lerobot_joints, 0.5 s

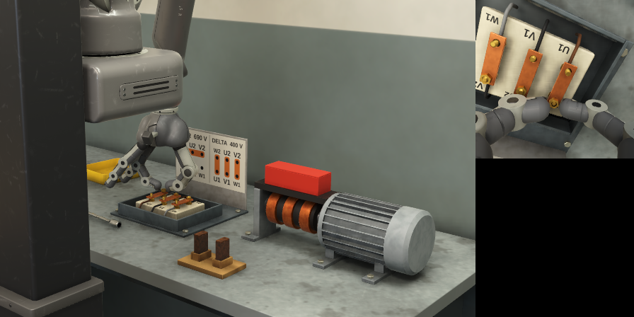R joints -18 61 19 103 -49 26 -49, 482 292 53, -1 3 -100, -34 94 3, 9, tips 0 -17 158, 30 117 163, 0 15 161, -30 112 168. Torso joints 941. Base. Camera -714 -910 573, 74 62 -26, 64 -77 1
{"j1.pos": -18.1, "j2.pos": 61.3, "j3.pos": 18.8, "j4.pos": 103.0, "j5.pos": -48.9, "j6.pos": 25.8, "j7.pos": -48.9, "grip.pos": 6, "thumb_x.pos": 0.0, "thumb_y.pos": -17.3, "thumb_z.pos": 158.0, "index_x.pos": 30.3, "index_y.pos": 116.9, "index_z.pos": 163.2, "middle_x.pos": 0.0, "middle_y.pos": 15.1, "middle_z.pos": 160.7, "ring_x.pos": -30.3, "ring_y.pos": 111.9, "ring_z.pos": 167.5, "t1.pos": 941.1, "forward.pos": 0.0, "left.pos": 0.0, "turn_left.pos": 0.0}

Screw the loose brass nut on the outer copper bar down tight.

{"j1.pos": -10.7, "j2.pos": 64.8, "j3.pos": 28.4, "j4.pos": 101.7, "j5.pos": -65.2, "j6.pos": 35.1, "j7.pos": -102.7, "grip.pos": 6, "thumb_x.pos": 0.0, "thumb_y.pos": -17.9, "thumb_z.pos": 158.0, "index_x.pos": 30.3, "index_y.pos": 124.0, "index_z.pos": 157.0, "middle_x.pos": 0.0, "middle_y.pos": 15.1, "middle_z.pos": 159.7, "ring_x.pos": -30.3, "ring_y.pos": 124.7, "ring_z.pos": 156.9, "t1.pos": 941.1, "forward.pos": 0.0, "left.pos": 0.0, "turn_left.pos": 0.0}
